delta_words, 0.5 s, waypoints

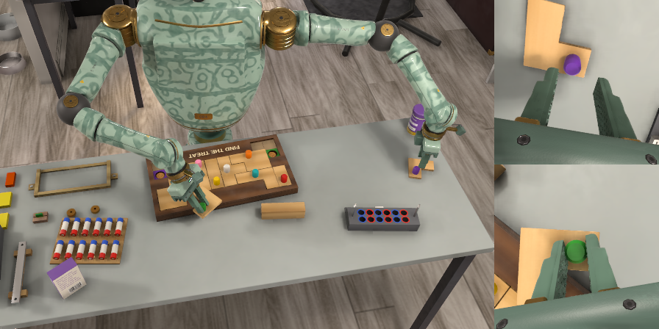R -126 1227 886, 43 88 -22, -44 -1 -90, 20. L 580 1248 1090, 1 100 0, -18 0 -98, 37. Base. Camera 2195, 0 76 65, 100 -1 0

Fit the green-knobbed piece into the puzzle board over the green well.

R right 129 away 161 ccw 32 close 20 L right 0 B500500500
